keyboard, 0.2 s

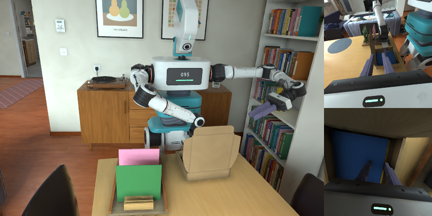R 185 701 1044, -2 100 0, -98 -2 -20, 50. L 468 410 1041, -85 50 -17, -20 0 98, 30. Base. Camera 730, 1 35 94, 100 -3 0

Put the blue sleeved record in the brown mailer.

R> a5 f1 s1 j1
